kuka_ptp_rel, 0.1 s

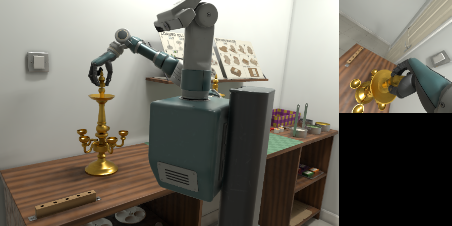R joints 114 47 -88 60 121 -88 -41, 612 -249 402, 0 2 -100, 48 87 2, 25, tips 15 22 125, 24 61 126, 6 63 125, -10 40 65, -21 39 59. Torso joints 678. Base. Camera -235 632 534, 48 -85 -21, -86 -50 5

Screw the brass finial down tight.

PTP_REL {A1 0.38, A2 0.99, A3 -0.21, A4 2.03, A5 -1.10, A6 1.54, A7 3.52}
GRIP(8.0)
SET_thumb({thumb_x -0.1, thumb_y 4.3, thumb_z -0.9})
SET_index({index_x -0.9, index_y -2.2, index_z 0.1})
SET_middle({middle_x 0.0, middle_y -1.2, middle_z 0.0})
SET_ring({ring_x 0.0, ring_y -1.0, ring_z -2.0})
SET_little({little_x 0.8, little_y -0.7, little_z -2.2})
